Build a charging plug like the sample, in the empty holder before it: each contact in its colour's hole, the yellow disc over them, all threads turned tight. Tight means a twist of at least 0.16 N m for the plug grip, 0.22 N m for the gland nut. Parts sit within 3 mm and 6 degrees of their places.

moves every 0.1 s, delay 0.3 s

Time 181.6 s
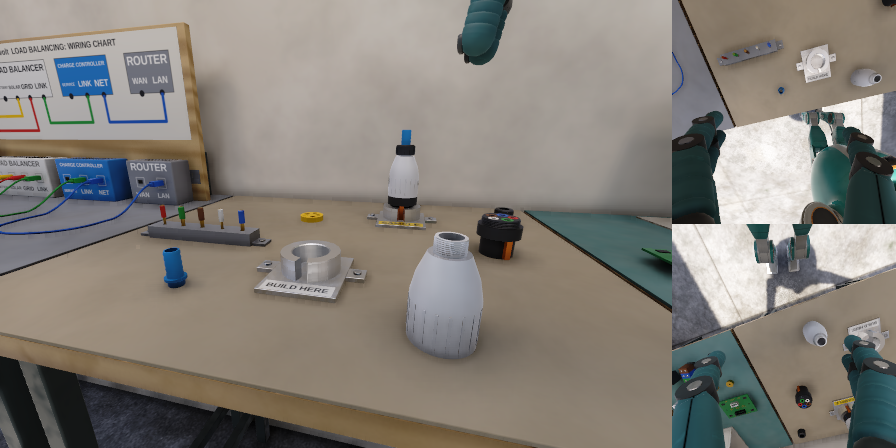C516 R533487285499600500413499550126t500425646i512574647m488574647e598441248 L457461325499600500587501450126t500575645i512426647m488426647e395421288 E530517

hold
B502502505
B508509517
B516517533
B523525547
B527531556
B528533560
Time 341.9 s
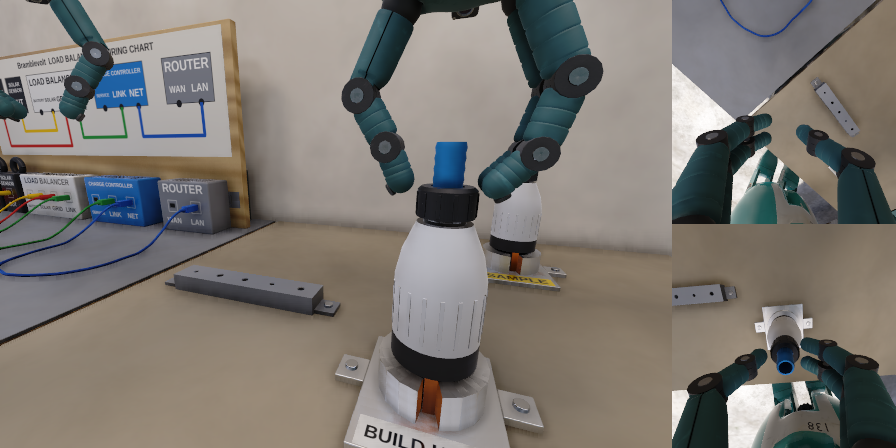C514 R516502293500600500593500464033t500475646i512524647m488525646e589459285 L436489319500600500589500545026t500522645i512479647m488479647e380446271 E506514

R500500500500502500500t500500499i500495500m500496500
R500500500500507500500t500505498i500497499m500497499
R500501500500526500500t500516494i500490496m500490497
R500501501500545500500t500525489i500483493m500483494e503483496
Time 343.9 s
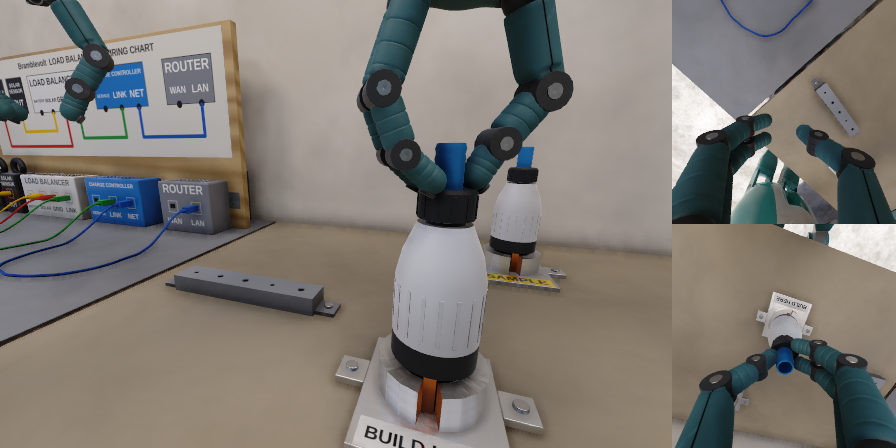C514 R516502292499600500402499519013t500486644i512515645m488517645e591443281 L436489319500600500589500545026t500522645i512479647m488479647e380446271 E506514

R500502500501557500500
R500502501501557500500
R500502501501557500500e498488496
R500502501501556500500
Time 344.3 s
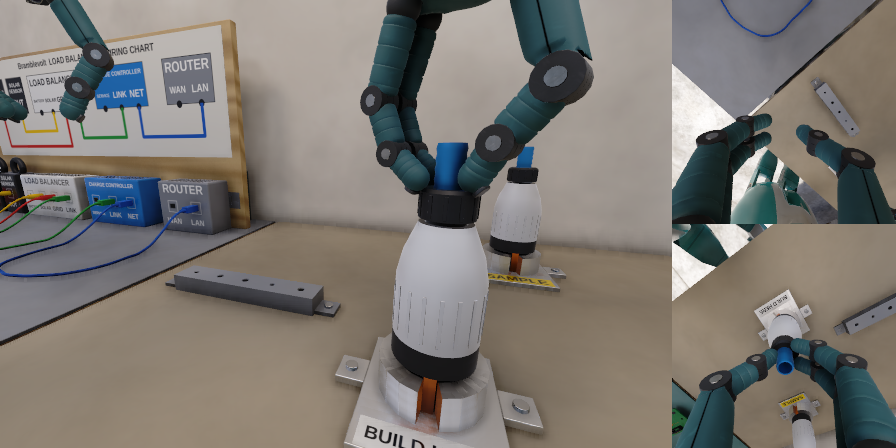C514 R516502292500600500448500585013t500486644i512515645m488517645e590439280 L436489319500600500589500545026t500522645i512479647m488479647e380447271 E506514

R500502501501556500500
R500502501501557501500
R501502501501557500500e497488496
R501502501500555500500
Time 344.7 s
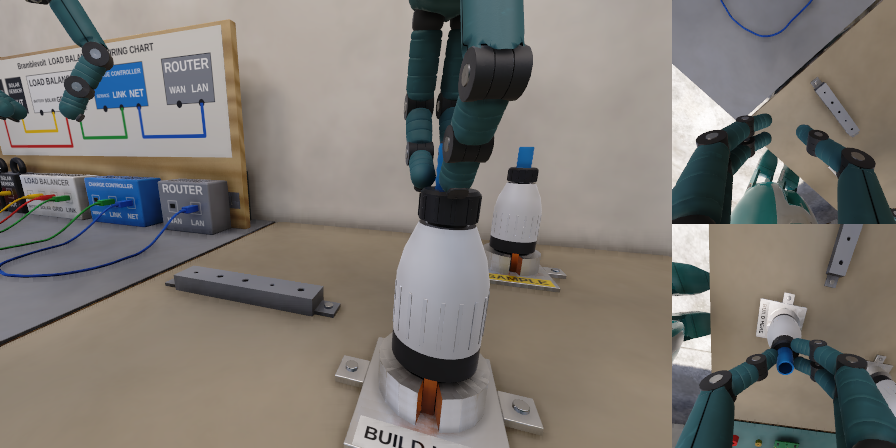C514 R516502292500600500528500596013t500486644i512515645m488517645e589435278 L435489319500600500589500545026t500522645i512479647m488479647e380446271 E506514

R500502501500544500500e495483493
R500502500500532500500
R500502500500517500500
hold
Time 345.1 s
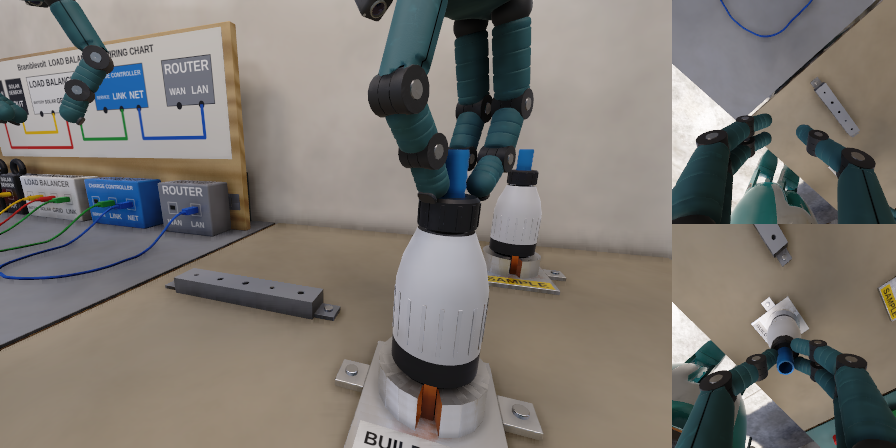C514 R516503292500600500589500546013t500486644i512515646m488517645e588430276 L435490319500600500589500545026t500522645i512479647m488479647e380447271 E506514

R500502500500501500500
hold
hold
R500500500500500500500
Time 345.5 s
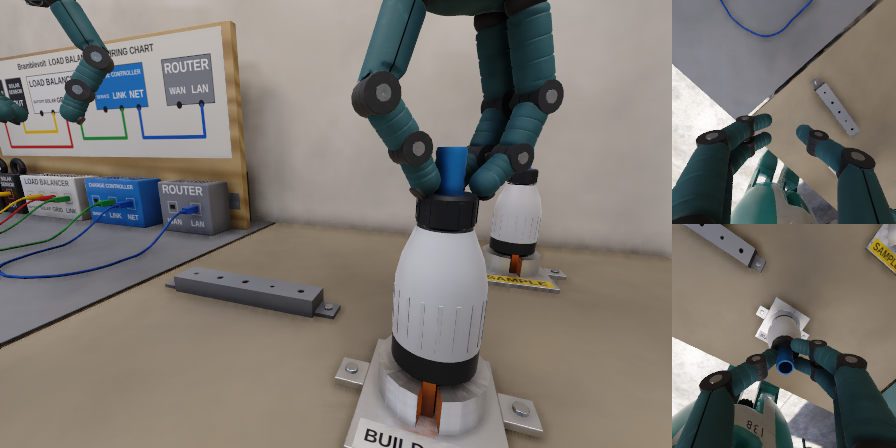C514 R516502292500600500596500526013t500486644i512515646m488517645e587428275 L436489319500600500589500545026t500522645i512479647m488479647e380446271 E506514

hold
hold
hold
R500501500500499500500
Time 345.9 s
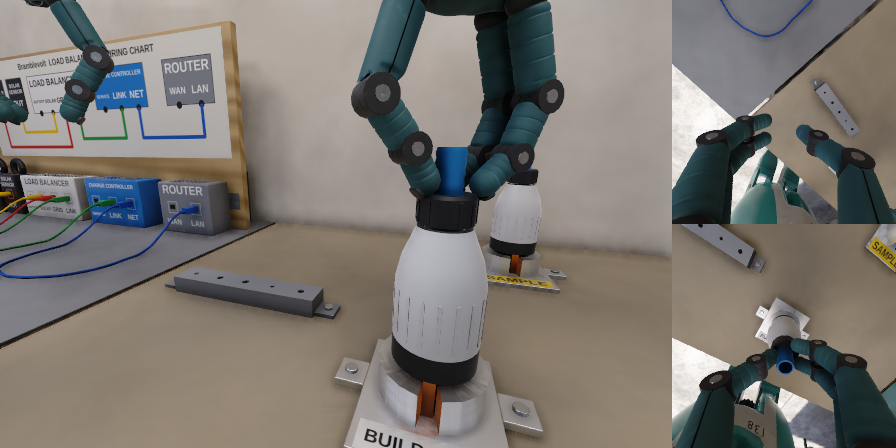C514 R516502292500600500597500525013t500486644i512515646m488517645e587428275 L436489319500600500589500545026t500522645i512479647m488479647e380446271 E506514

R500501500500498500500t500515493i500488495m500487495
R500502500500498500500t500502499i500499499m500498499
R500502500500494500500t500490502i500509501m500507501
R500502500500475500500t500487502i500511501m500509501
R501502499500455500500t500485502i500511501m500510501
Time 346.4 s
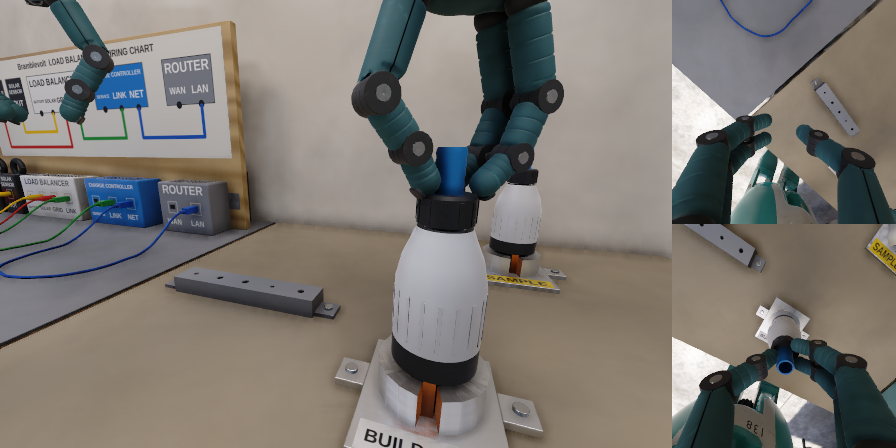C514 R516502292500600500596500527014t500486644i512515646m488517645e587428275 L436489319500600500589500545026t500522645i512479647m488479647e380446271 E506514

R501503499500445499500t500486502i500505501m500505501e504512505
R501504499499443499500t500489502m500501500
R501505499499443499500t500491502
R501503500500443500500t500498501e503512504
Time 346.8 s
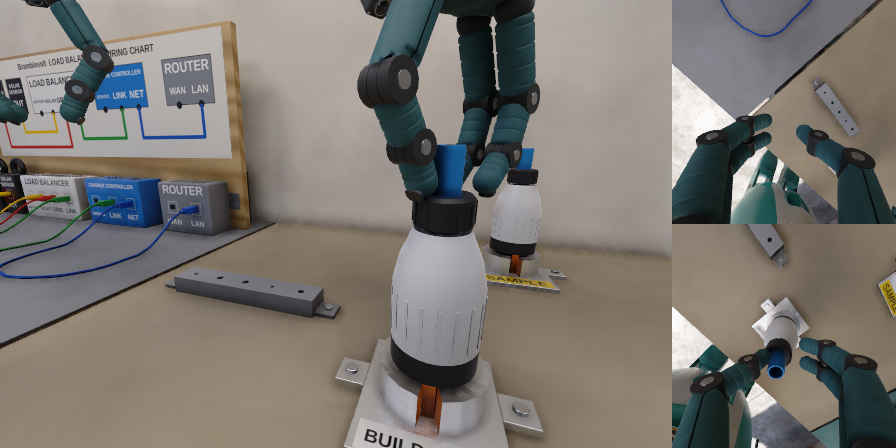C514 R516502292500600501568500573034t500475644i512526647m488526646e589432277 L436489319500600500589500545026t500522645i512479647m488479647e380446271 E506514

R501501500500444500500t500504500
R501500499500444500500t500505499
R501501500500443500500t500504499e502510503
R501501501500444500500
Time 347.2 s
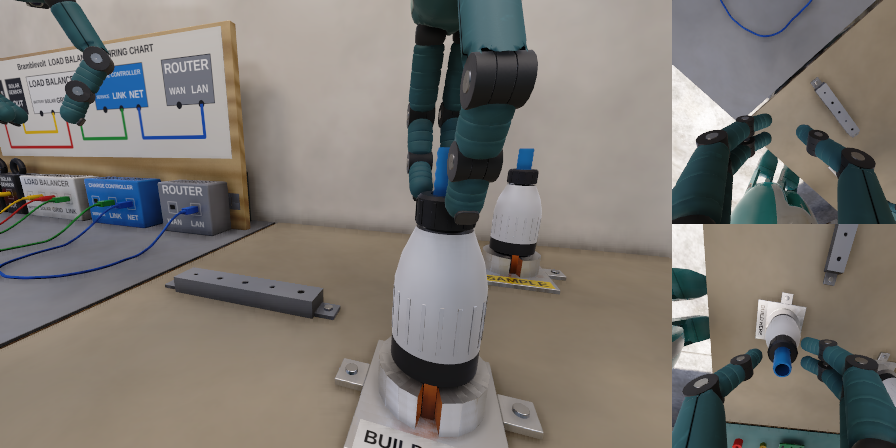C514 R516504292500600500492500600041t500468646i512527647m488526646e590437278 L436490319500600500589500545026t500522645i512479647m488479647e380446271 E506514

R501501501499444499500
R500501500499444499500t500501500e500508503
R500501500500444500500
R500501501500443500500
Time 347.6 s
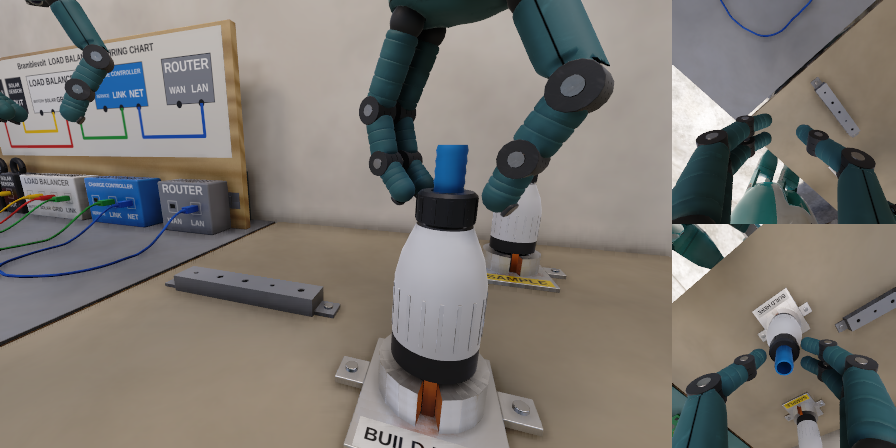C514 R517503292499600500421500561037t500472645i512526647m488526646e591442280 L436489319500600500589500545026t500522645i512479647m488479647e380446271 E506514

R500502501499443500500
R499501501499444500500e499509503
R500501501500444500500
R500501500500444500500
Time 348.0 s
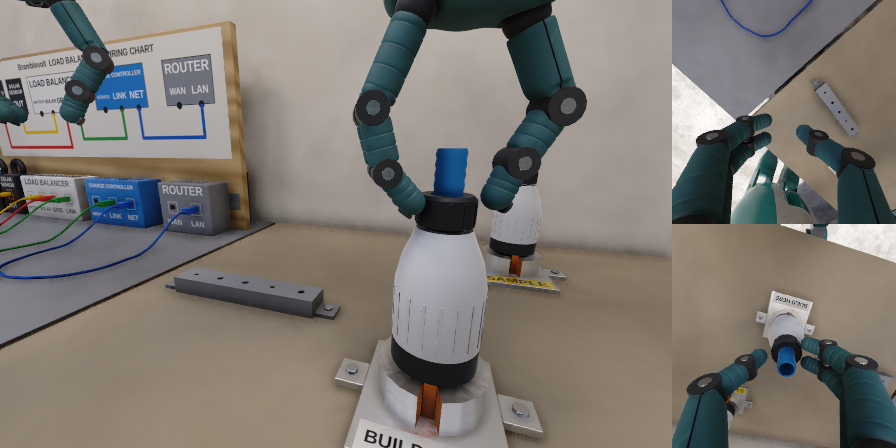C514 R517504293499600500402499482036t500473645i512526647m488526646e591447281 L436490319500600500589500545026t500522645i512479647m488479647e380447271 E506514

R500502500499444499500
R499501501500444499500e498506503
R499501501500444500500
R499500500499443500500
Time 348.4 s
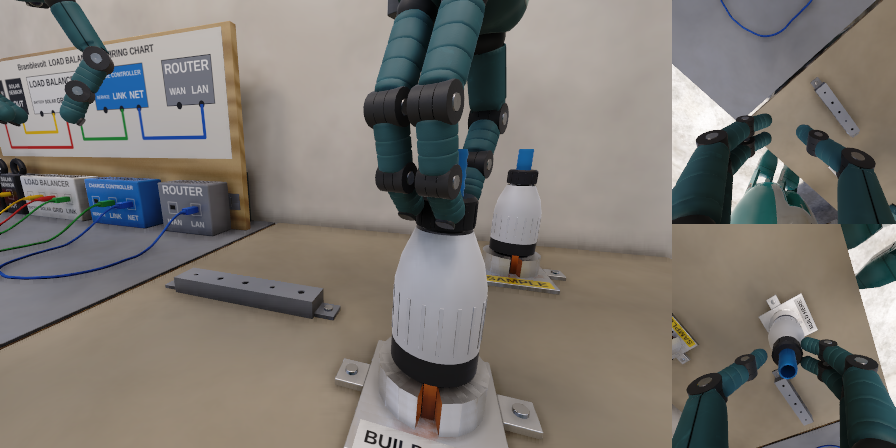C514 R517505293500600499446499416036t500473645i512526647m488526646e591451283 L436490319500600500589500545026t500522645i512479647m488479647e380447271 E506514

R499500499499443500500e498507502
R499501499499444500500
R499502499500444500500
R500502500500446500500
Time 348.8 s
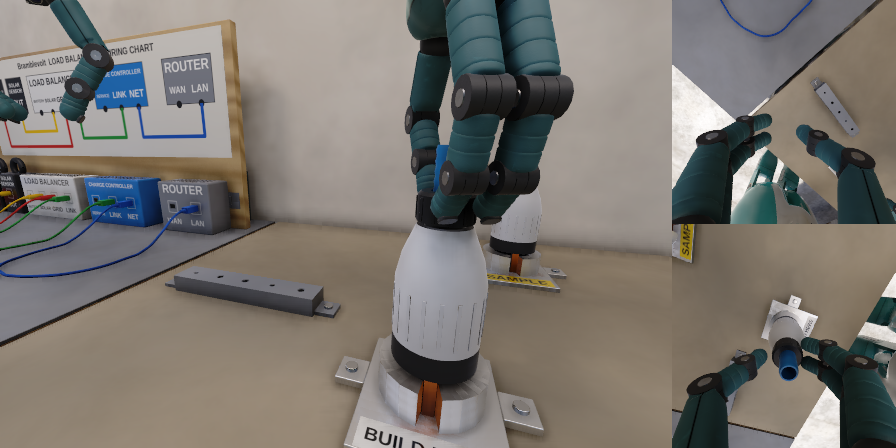C514 R516504293500600499527499404036t500473645i512526647m488526646e590453284 L436489319500600500589500545026t500522645i512479647m488479647e380446271 E506514

R500501500500456500500e499504501
R500500500499468500500
R500500499499483500500
R500500500500494500500
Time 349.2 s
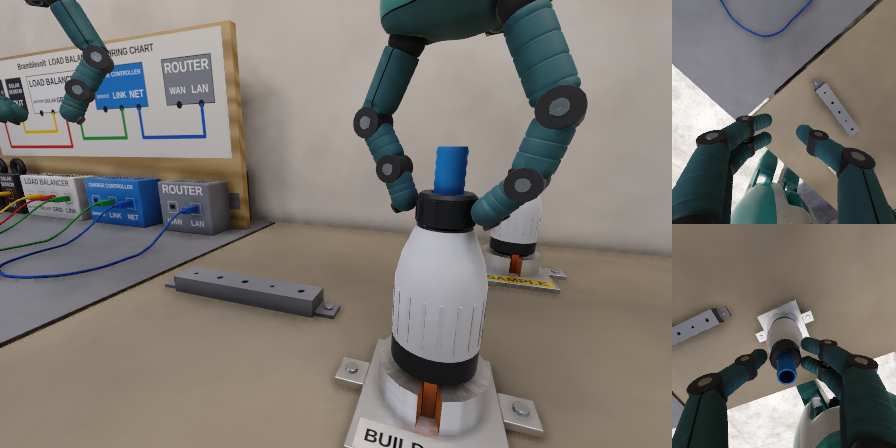C514 R516505293500600500586500448036t500473645i512526647m488526646e590457284 L436489319500600500589500545026t500522645i512479647m488479647e380446271 E506514

R500500500
hold
Rt500504500i500495499m500496500
Ri500494499
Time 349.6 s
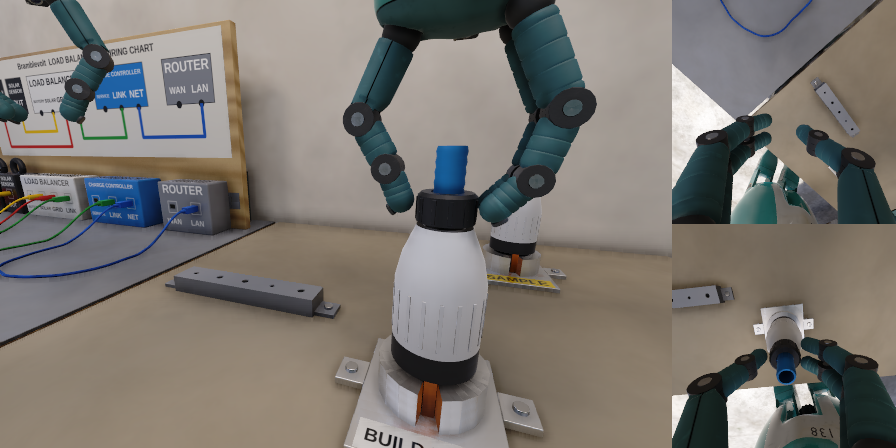C514 R516505293500600500593500462036t500473645i512526647m488526646e590457285 L436489319500600500589500545026t500522645i512479647m488479647e380446271 E506514

Rt500505500m500496500
R500500500500501500500t500504500i500495500m500496500
Rt500499500i500496500m500501500
R500500500500502500500t500499500i500499500m500501500
R500500500500507500500t500510497i500494498m500492498
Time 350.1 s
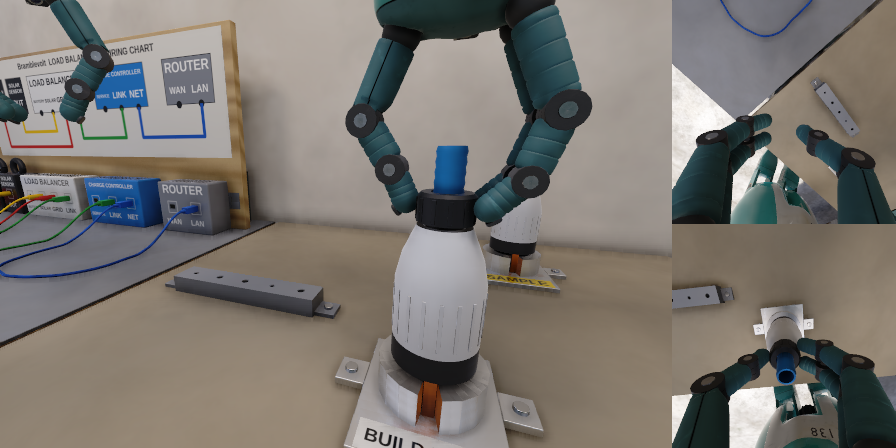C514 R516505293500600500593500462028t500477645i512521646m488523646e590457285 L436489319500600500589500545026t500522645i512479647m488479647e380446271 E506514

R500501500500526500500t500520492i500487495m500485495
R500500501500545500500t500517494i500488496m500487496
R500500501501554500500t500516494i500488496m500487496e502491498
R500500501501556500500t500517493i500486495m500486495
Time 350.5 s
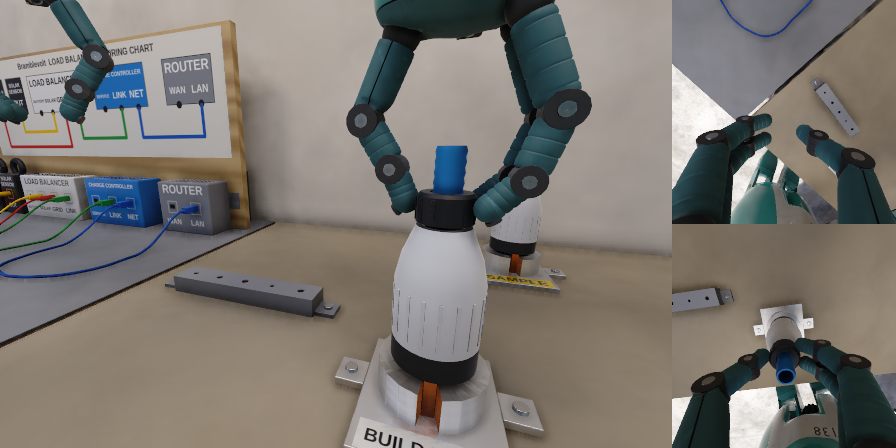C514 R516505293500600500588500453025t500478645i512519646m488522646e590457284 L436489319500600500589500545026t500522645i512479647m488479647e380446271 E506514

R501500500501557500500t500518493m500485495
R501500501501557500500
R501500501501557500500t500519493i500485495m500485495e502490497
R501500500501557500500t500519492m500484495
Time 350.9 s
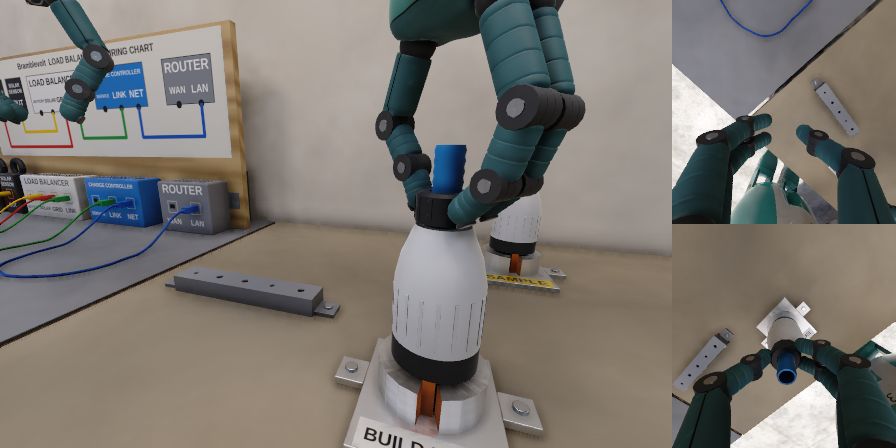C514 R516505293500600499529499404024t500479645i512519646m488522646e590454284 L436489319500600500589500545026t500522645i512479647m488479647e380446271 E506514

R500500500501557500500t500521491i500484494m500483494
R500500500501556500500
R500500500501549500500t500522491i500483494m500482494e502491497
R501500500501540500500t500523489i500482493m500481493
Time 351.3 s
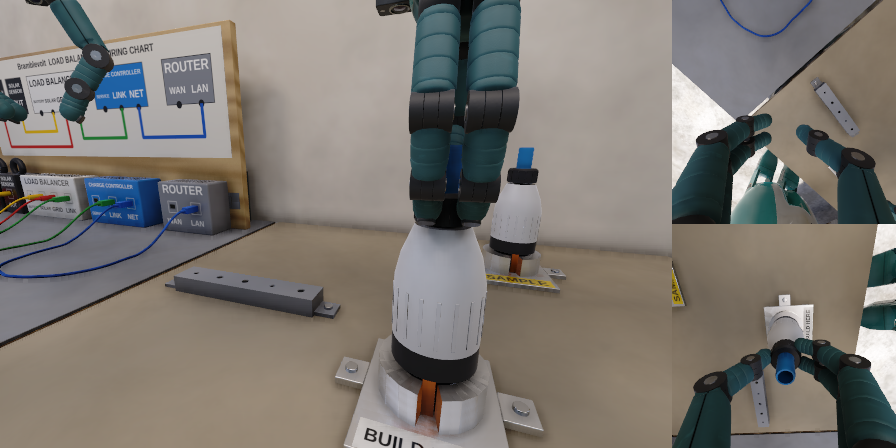C514 R517505293500600499449500414024t500479645i512519646m488522646e591450283 L435489319500600500589500545026t500522645i512479647m488479647e380446271 E506514

R501500500500532500500t500524489i500481493m500480493
R500500500500526500500
R500500500500523500500
R500500500501523500500
